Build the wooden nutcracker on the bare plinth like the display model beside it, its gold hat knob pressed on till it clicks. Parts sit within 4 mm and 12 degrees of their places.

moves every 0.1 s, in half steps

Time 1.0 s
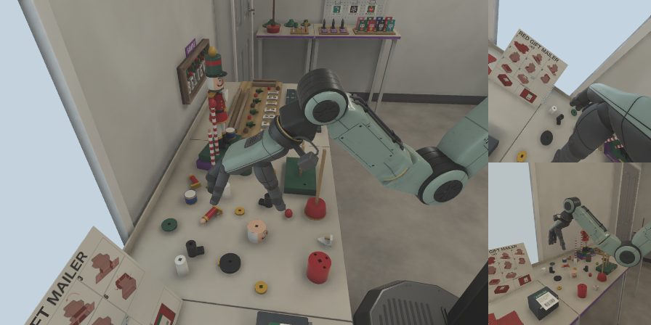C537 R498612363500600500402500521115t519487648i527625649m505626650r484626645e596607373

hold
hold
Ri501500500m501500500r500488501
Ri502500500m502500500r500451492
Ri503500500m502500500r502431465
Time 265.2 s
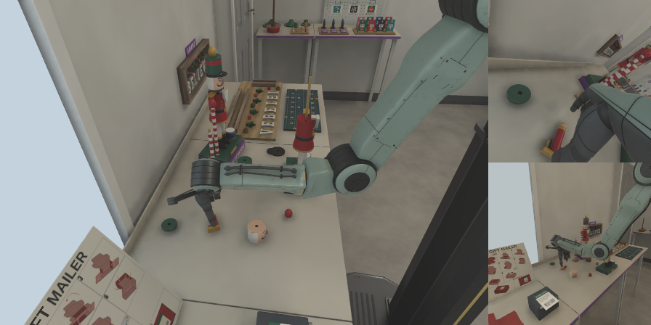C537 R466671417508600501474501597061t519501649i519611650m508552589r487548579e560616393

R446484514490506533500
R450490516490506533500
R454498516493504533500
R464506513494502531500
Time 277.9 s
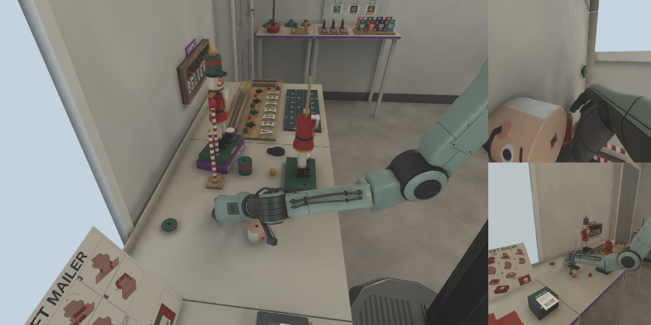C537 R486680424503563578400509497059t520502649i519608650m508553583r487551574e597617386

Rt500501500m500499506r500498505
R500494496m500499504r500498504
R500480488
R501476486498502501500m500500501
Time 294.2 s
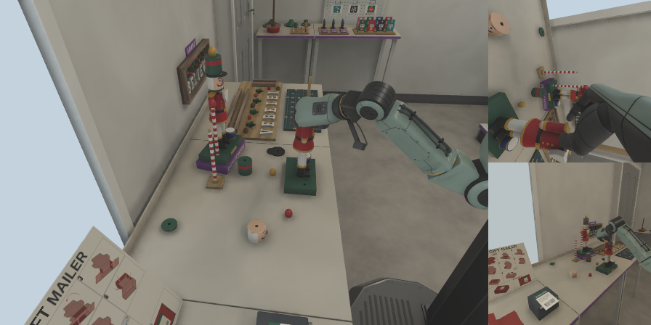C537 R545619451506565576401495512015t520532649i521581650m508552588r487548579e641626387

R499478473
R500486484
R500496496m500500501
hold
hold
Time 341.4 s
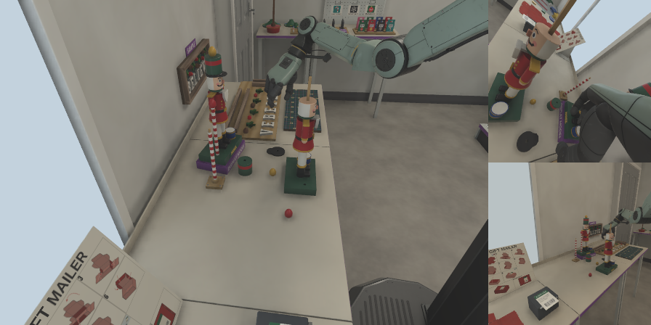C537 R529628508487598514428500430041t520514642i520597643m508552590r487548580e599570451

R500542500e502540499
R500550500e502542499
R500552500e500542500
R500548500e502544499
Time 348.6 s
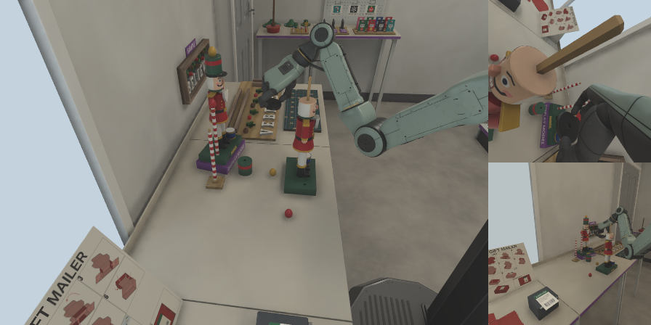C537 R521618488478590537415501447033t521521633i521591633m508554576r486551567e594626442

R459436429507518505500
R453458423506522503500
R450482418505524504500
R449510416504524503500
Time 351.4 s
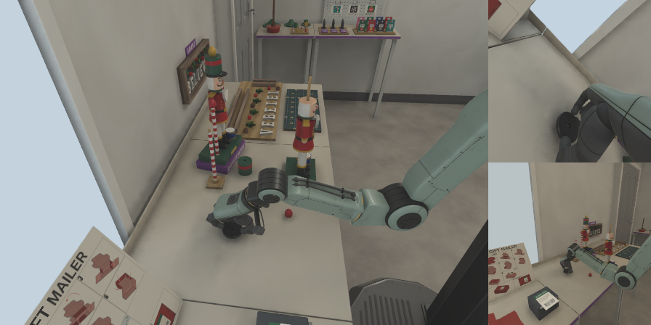C537 R486681403506598519404500529033t521521633i521591633m508554576r486551567e596645388

R502510499498502501500
R502512499498502501500
R502510499498502501500
hold
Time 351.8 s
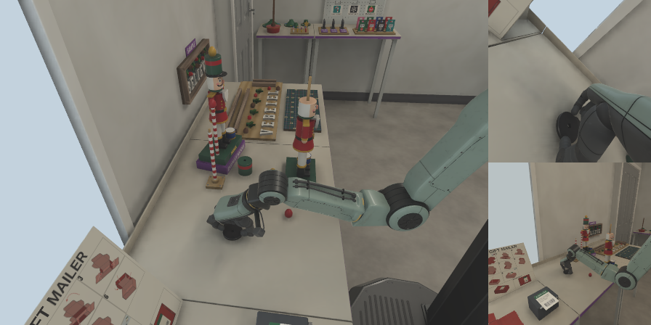C537 R486683403505598517405500531033t521521633i521591633m508554576r486551567e597645388

hold
hold
R500496500t501505499i501495499
R500494500t500501500i500499500
R499494498t500499501i500501501
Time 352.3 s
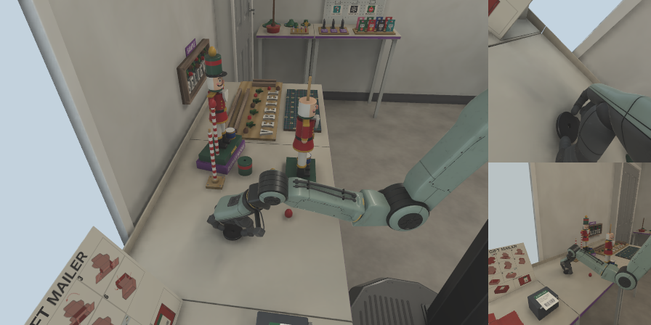C537 R486683403505598517405500531033t521520633i521591634m508554576r486551567e597645388

R499494498t499499502i499501502
R499492498t499498504i499502504m500500501r500499501
R500492500t499495508i499503507m500499506r500498506
R503486505t499496509i499503509m500500507r500497508
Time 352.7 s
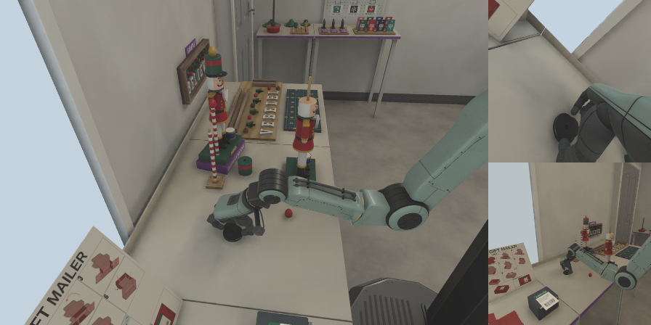C537 R486681403505598517405500531037t520517638i520594639m508554579r487550569e597645388

R504478511498500501500t499497506i499505507m500500507r500498508
R503480510495498503500m500499506r500500506
R502488508490496503500m500499505
R503490510484492504500t501500500r500500502
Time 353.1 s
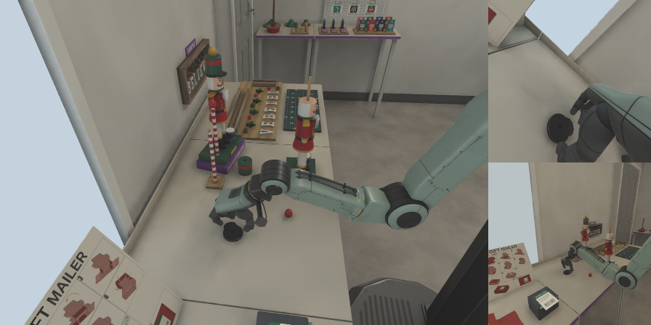C537 R487678405503599513404499529042t519515644i519599646m508553588r487549578e597645389

R503488510476490506500t500499500m500500502
R500488512473484505500t500498500r500500501
R495490512472480504500
R493494513472478504500
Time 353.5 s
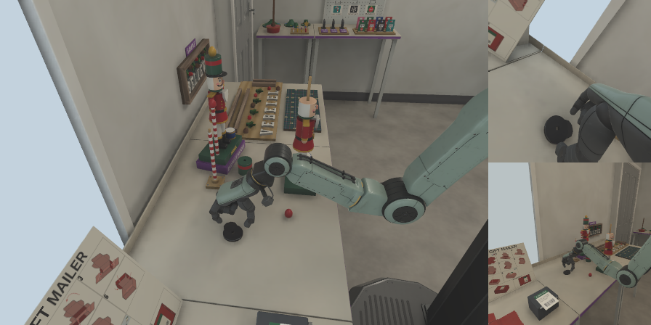C537 R486675406499600494402500518043t519513644i519599646m508553589r487548580e598645395

R492502511474476503500
R493508508473476501500
R497508506471478502500
R500512504470482500500
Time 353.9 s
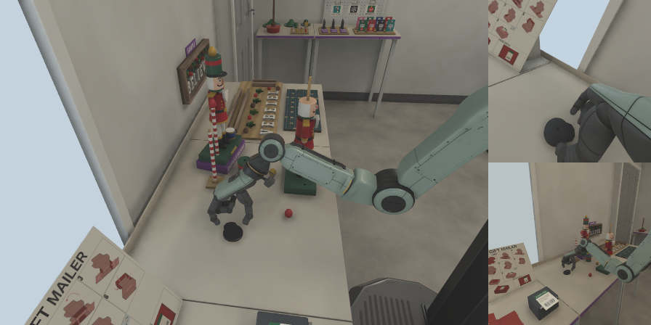C537 R485676407500597474400500500044t519513644i519599646m508553589r487549580e595643401

R499512503470484498500
R500512500473486497500
R500510500476488497500
R500506500483492498500
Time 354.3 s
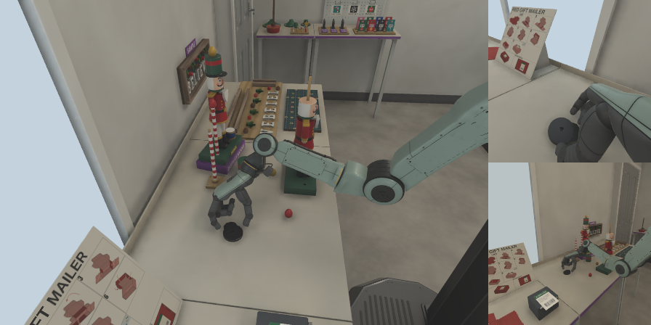C537 R485678406505589455401500488044t519513644i519599646m508553589r487549580e591640407

R500502500488494500500
R502502499
hold
hold
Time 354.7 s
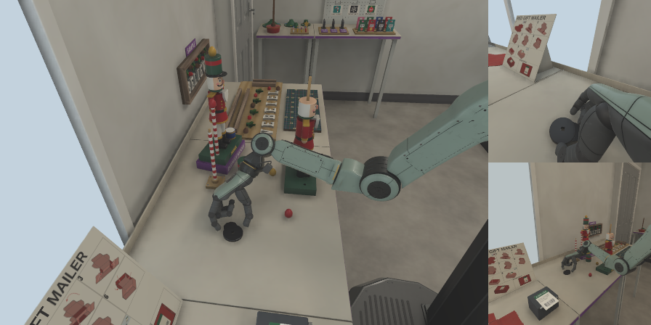C537 R486679406507586450401500486044t519513644i519599646m508553589r487549580e590639409

R502506495502498499500t500501498i500499497
R500510488502494499500t501504499i501497500
R502514487500494500500t500501498i500499498
R501514490i500500499
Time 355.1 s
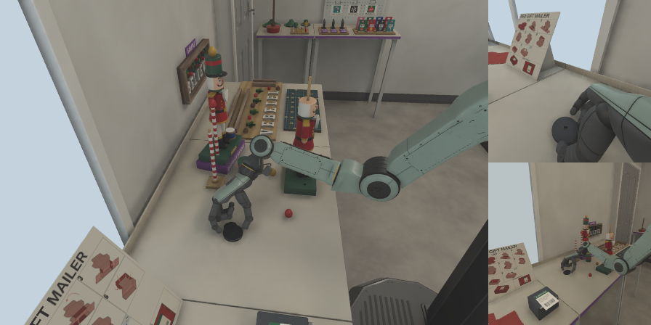C537 R486681404509587451402500483040t520516643i520597644m508553589r487549580e589639408

R502510495
hold
hold
hold
R501506497t501504494i501497494
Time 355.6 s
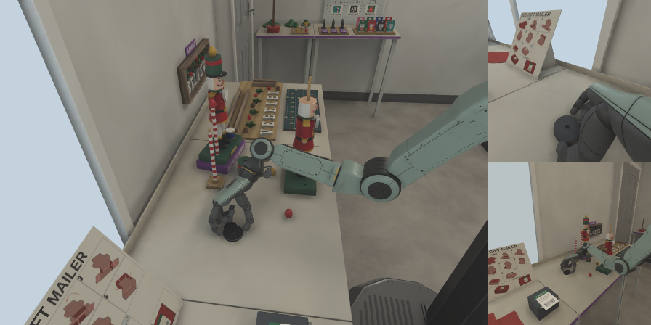C537 R486682403509587451402500483041t519515642i519597643m508553589r487549580e589639408

R502512495t501505492i501495492
R502514492t501505492i501496492
R501512493t502504492i502496493
Rt501502498i500500501
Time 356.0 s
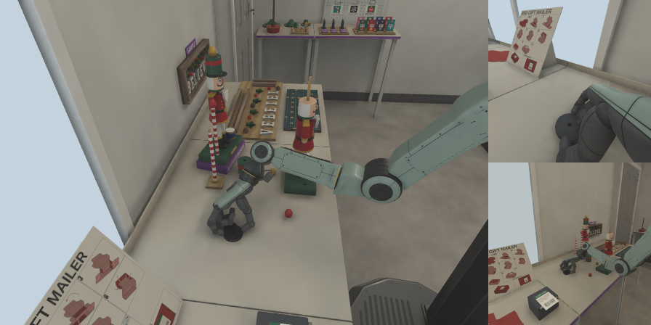C537 R486685402508587451402500483032t521521632i521592633m508553589r487549580e590639407

Rt499502503i500497502m500500499r500500499
R502502499i500496502m500500497r500500497
R502502499t499503500i500495498m500500496r500500496
R502494499m500500496
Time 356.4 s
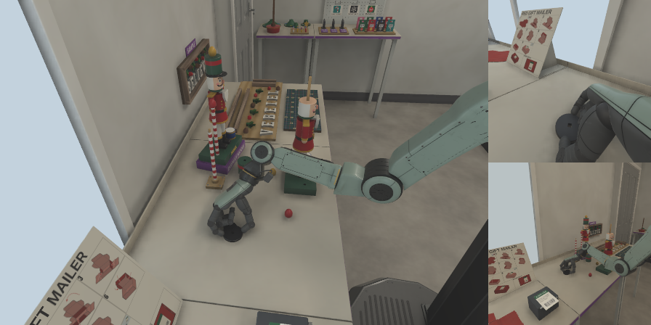C537 R486684402508587451402500483032t521521634i521591635m508553587r487549577e590640407

R502484499t500504498r500501498
R500476500m500500498r500501498
R500476500
R500484500t501505499i501495499m500500497r500500498
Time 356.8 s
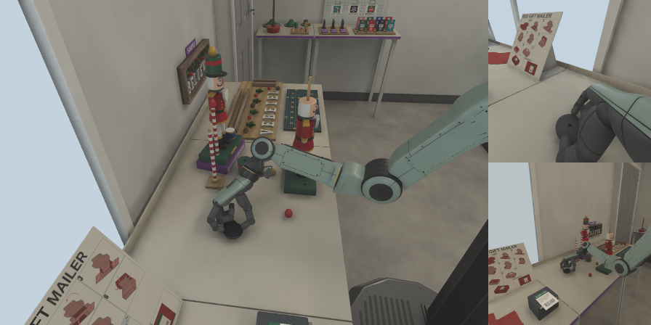C537 R486680402508587451402500483031t521521633i521591634m508553584r487550574e590640407

Rt500506499i501494498r500500497
hold
Rt500508498i501493498m500500498r500501498
Ri501492498m500501497r500501498
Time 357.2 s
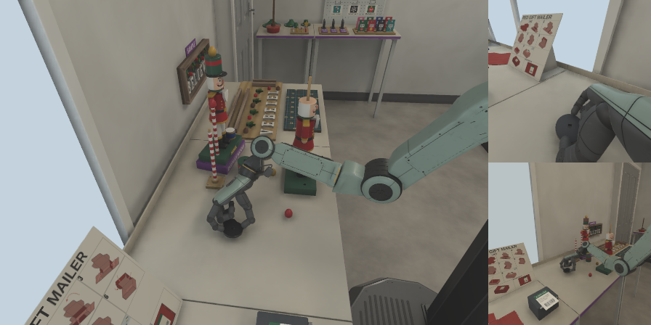C537 R486679402509587451402500483032t521521633i521591634m508553580r486550571e590639407

R500494500t501509498r500501498e498492501
R500486500t501510498i501491498m500501497r500501498e498484501
R500476500e498474501
R500466500e498464501
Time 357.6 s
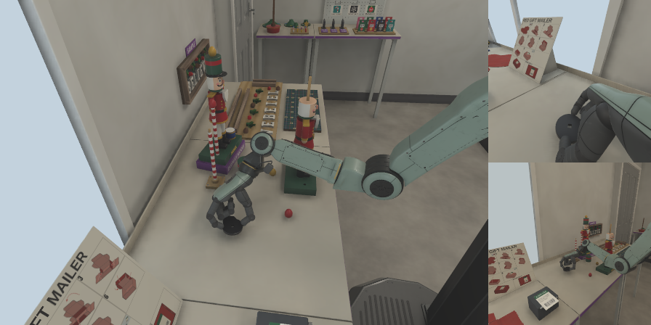C537 R486675402509587451402500483032t521521633i521591634m508554577r486551569e590636407

R500456500e498458501
R500448500e498456501
R500448500e498456501
R500452500e498456501
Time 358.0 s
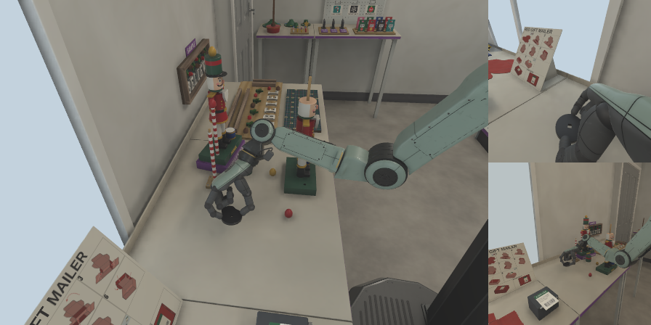C537 R486664402508587451402500483032t521521633i521591634m508554577r486551569e590627407

R502458499t500510498i501491497m500500499r500500499e498458501
R502458499e500458500
R500458500e498458501
R500460500e498458501
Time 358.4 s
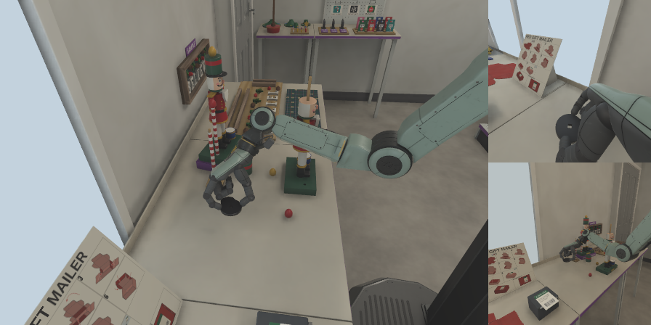C537 R486655402509587451402500483032t521521633i521591634m508554576r486551568e590617407

R500460500e498458501
R500458500e498458501
R500458500e498458501
R500458500e498458501
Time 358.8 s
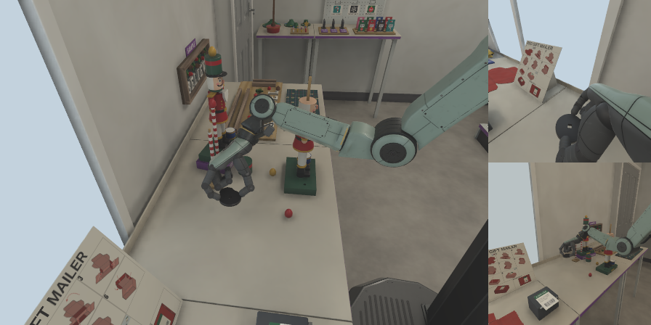C537 R486645402509587451402500483032t521521633i521591634m508554576r486551568e590608407

R500458500e498458501
R500460500e500458500
R500458500e500458500
R502458499e500458500
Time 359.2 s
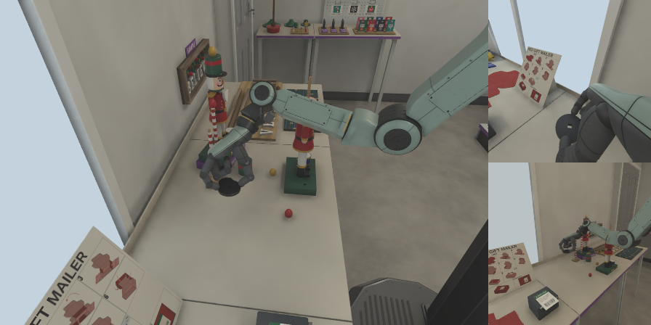C537 R486636402509587451402500483032t521521633i521591634m508554576r486551568e590599407

R502458499e500458500
R500460500e498458501
R500460500e498458501
R500466500e500458500
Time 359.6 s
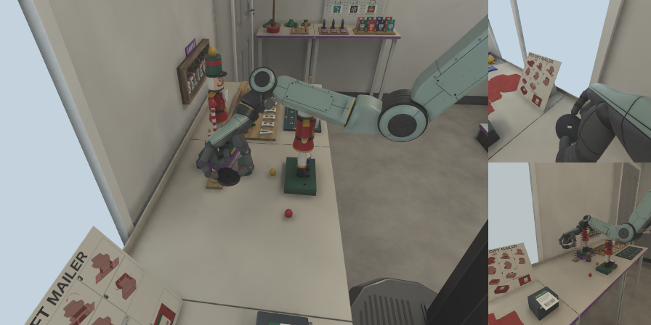C537 R486627402509587451402500483032t521521633i521591634m508554576r486551568e590589407

R500476500e500464500
R500486500e500480500
hold
hold
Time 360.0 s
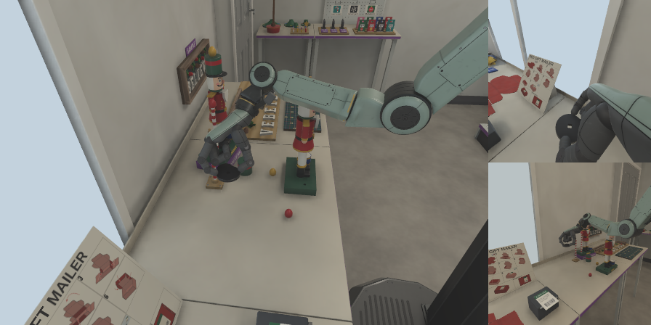C537 R486625402509587451402500483032t521521633i521591634m508554576r486551568e590584407

R501498502502504499500
R505494504502510499500
R514488513500518500500
R523478526500526500500
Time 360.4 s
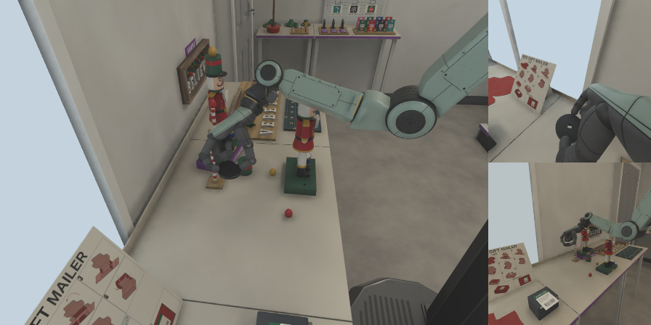C537 R488623404504587451400500493032t521521633i521591634m508554576r486551568e593587406

R535468538500532500500
R542458548500534500500
R545452553500534500500
R545450553500536500500
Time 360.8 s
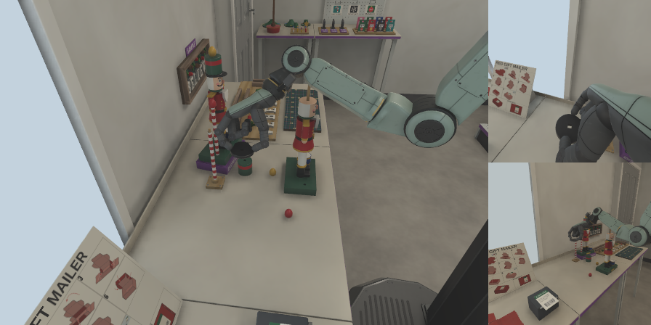C537 R497614415490587452402500519032t521521633i521591634m508554576r486551568e605592404

R544448551500536500500
R544448547499534498500
R543448545499534498500
R540450544500536500500
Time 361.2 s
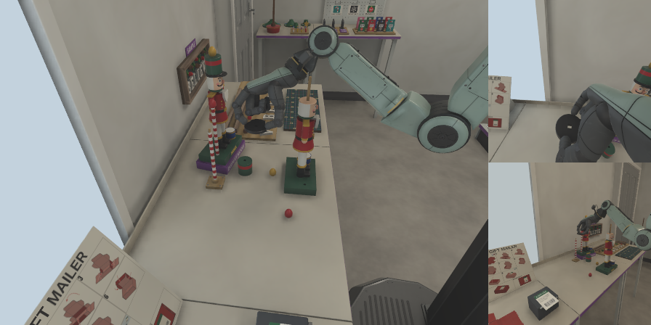C537 R506602425477587456411500546032t521521633i521591634m508554576r486551568e613595402

R539452542500536500500
R537454539499534498500
R537456539501534497500
R536458537502536499500
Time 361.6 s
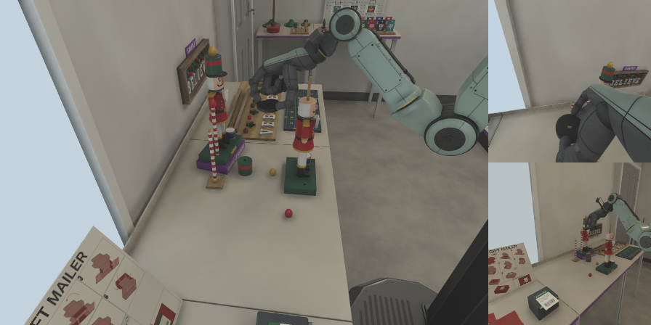C537 R514592434466587464427500568032t521521633i521591634m508554576r486551568e617596401

R535460535500536500500
R537464534499536498500
R537466534499536498500
R538468532500534500500
